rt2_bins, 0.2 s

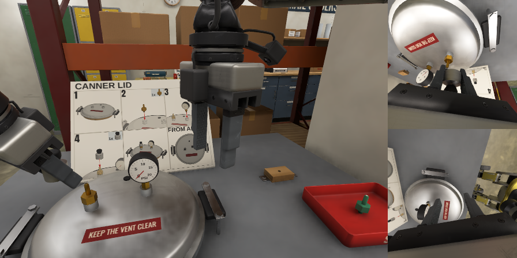R 365 -119 208, 0 1 -100, -95 -30 -1, 54. L 443 110 151, 37 -32 -87, 65 76 0, 33. Base. Head -15 21. Camera 130 -25 333, 90 -25 -35, -27 -96 0

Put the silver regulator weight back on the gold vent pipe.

0 126 120 129 128 128 128 129 136 110 120 128 128 123 255 128 128 128 128 128
